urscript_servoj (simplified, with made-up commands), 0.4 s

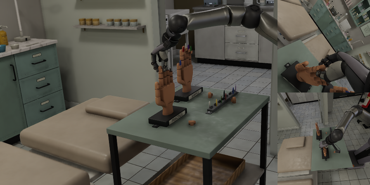R joints 123 13 67 72 -87 -71 59, 600 15 1089, -5 -7 -100, 100 -4 -4, 13, tips 12 26 104, 21 51 105, 4 51 105, -8 36 47. Torso joints 753. Base. Camera -180 1204 1468, 57 -76 -31, -81 -58 -8
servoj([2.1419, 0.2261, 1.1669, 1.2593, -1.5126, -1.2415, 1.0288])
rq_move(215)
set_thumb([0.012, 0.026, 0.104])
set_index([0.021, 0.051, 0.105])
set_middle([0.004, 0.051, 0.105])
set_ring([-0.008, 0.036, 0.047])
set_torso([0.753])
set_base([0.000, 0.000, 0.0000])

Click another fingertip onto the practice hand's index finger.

servoj([2.1434, 0.2240, 1.1689, 1.2508, -1.5096, -1.2427, 1.0232])
rq_move(200)
set_thumb([0.012, 0.023, 0.104])
set_index([0.021, 0.054, 0.105])
set_middle([0.003, 0.054, 0.105])
set_ring([-0.008, 0.035, 0.048])
set_base([0.000, 0.000, -0.0005])
